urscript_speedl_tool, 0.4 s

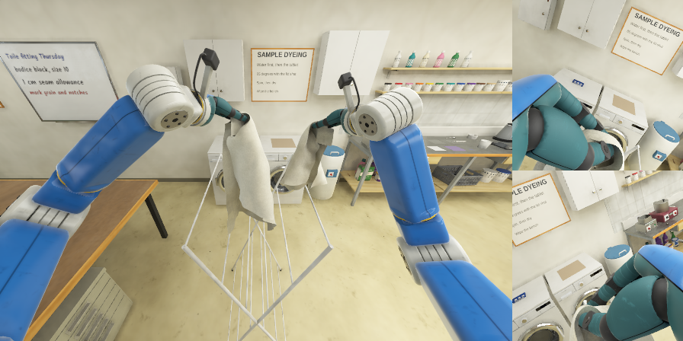R 184 158 505, -59 48 65, 74 0 67, 0, tips 17 41 124, 17 55 125, 6 45 63. L -37 120 455, 78 44 45, 51 0 -86, 0, tips 14 -42 123, 17 -56 125, 6 -45 62. Base. Head 0 32. Camera 1743, 0 53 85, 100 0 0

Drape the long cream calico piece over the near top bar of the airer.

speedl(in_tool([-0.011, -0.016, 0.088, 0.28, 0.08, -0.15]), a=5) # right
rq_move(255) # right
set_thumb([0.000, 0.000, 0.000]) # right
set_index([0.000, 0.000, 0.000]) # right
set_middle([0.000, 0.000, 0.000]) # right
speedl(in_tool([-0.034, -0.126, -0.003, 0.00, 0.00, 0.00]), a=5) # left
rq_move(255) # left
set_thumb([0.000, 0.000, 0.000]) # left
set_index([0.000, 0.000, 0.000]) # left
set_middle([0.000, 0.000, 0.000]) # left
set_base([0.000, 0.000, 0.000])
set_head([0.00, 0.00])
